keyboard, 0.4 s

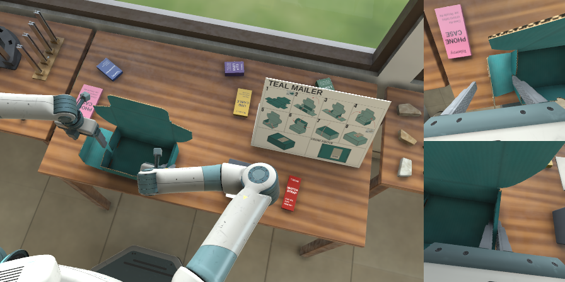R -158 1331 426, 13 88 46, 96 0 -28, 9. L -454 1277 513, -1 100 0, 96 1 -28, 104. Base. Camera 1368, 0 93 37, 100 0 0

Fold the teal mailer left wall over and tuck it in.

R> x9 L> d22 f28 s6 k4 l12 z24
